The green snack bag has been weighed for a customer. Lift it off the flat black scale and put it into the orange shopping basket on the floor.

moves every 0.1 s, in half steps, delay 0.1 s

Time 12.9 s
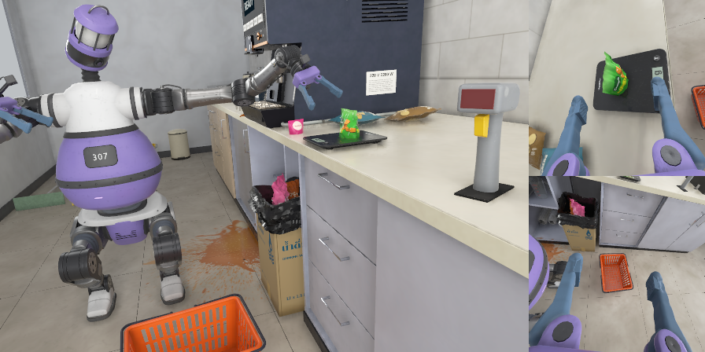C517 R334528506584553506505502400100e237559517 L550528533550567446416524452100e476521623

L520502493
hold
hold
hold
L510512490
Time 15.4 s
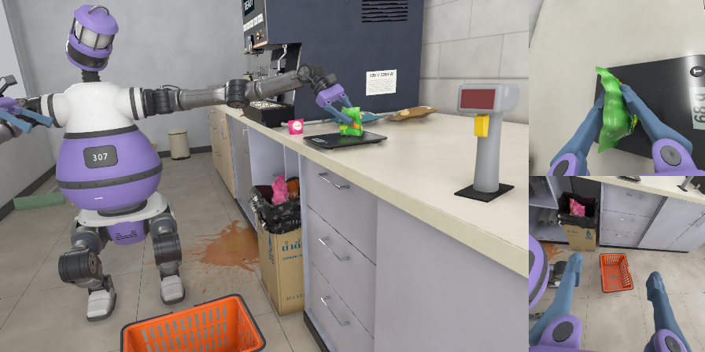C517 R334528506584553506505502400100e238559517 L565543521552568448417525450008e473520596

L500500500500500500496
L498492499
L495474497
L489456496
L482440495
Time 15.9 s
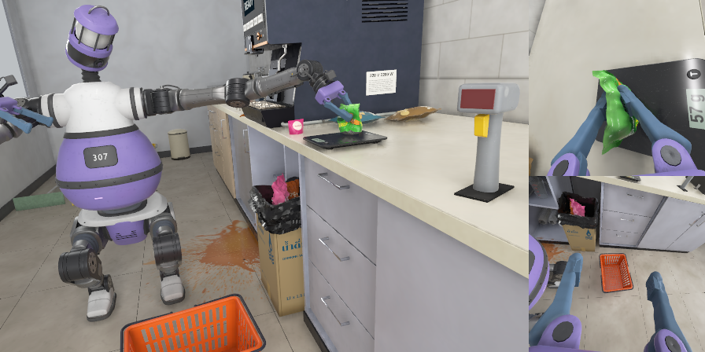C517 R334528506584553506505502400100e238559517 L565540520552568448417525450002e473519595

L483444497
L490470497
hold
hold
hold
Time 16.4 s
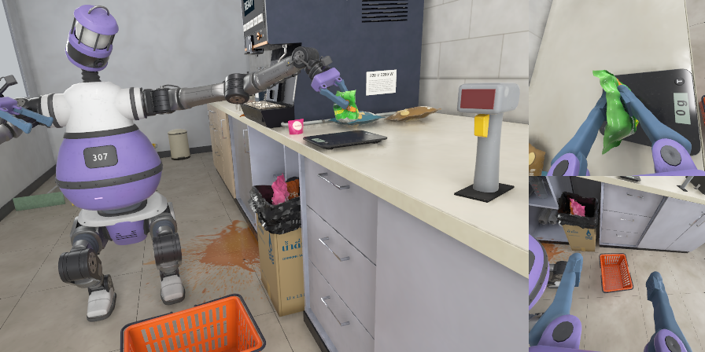C517 R334528506584553506505502400100e238559517 L562531519552568448417525450002e473516596

hold
hold
hold
hold
L476498498500502500500
L447496495501504503500
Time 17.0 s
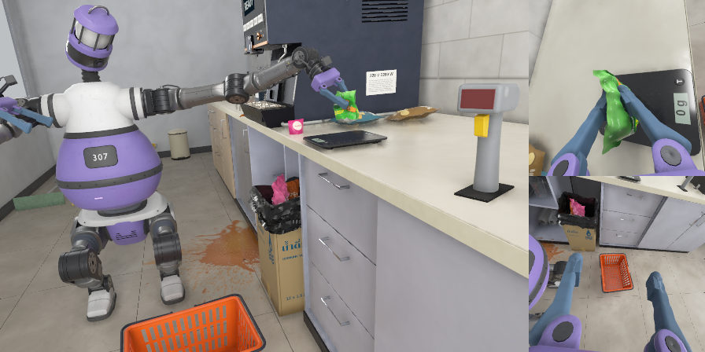C517 R334528506584553506505502400100e238559517 L561531519552568448417525450002e473516596

R500500500 L422496495502506504500
L406496490502508504500
L398496490501508505500
L395498491501508505500
L393506490501508505500
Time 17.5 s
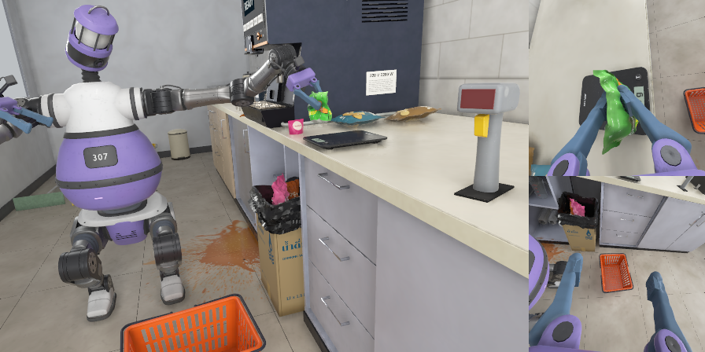C517 R334528506584553506506502400100e238559517 L538530517547570446414523456002e476520611

L393516490501508505500
L398528490501510505500
L402540490503510506500
L410552492503508506500
L417564492501508505500
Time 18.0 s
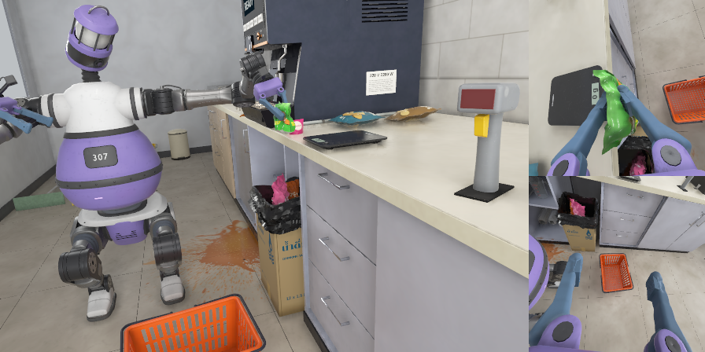C517 R334528506584553506506502400100e238559517 L510537515540573444410521463002e477522620

L428576493502510504500
L437586494504510505500
L446590494503508506500
L452594496501508505500
L455596495501508505500
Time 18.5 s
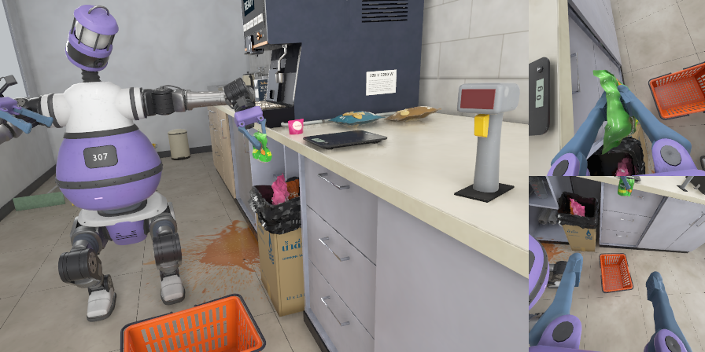C517 R334528506584553506506502400100e238559517 L493559513533575443406518470002e476525624

L456596496502508504500e502506497
L456594496502508504500
L456594496501508505500
L455598498501508505500
L456596496502508504500
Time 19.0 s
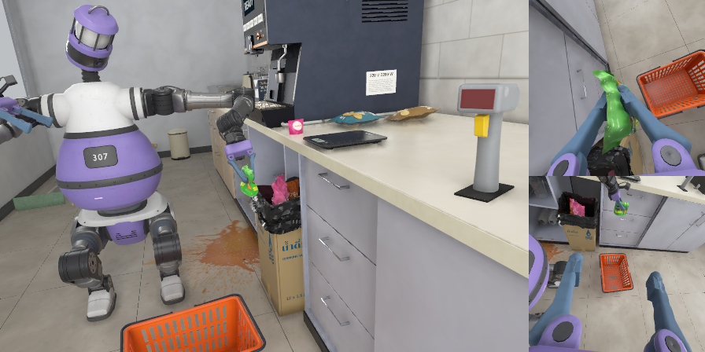C517 R334528506584553506505502400100e238559517 L481586512525578442404514477002e476528623

L456594496502508504500
L456594496502508504500
L455596498502508504500
L456596496501508505500e494530467
L456594496501508505500e492532466
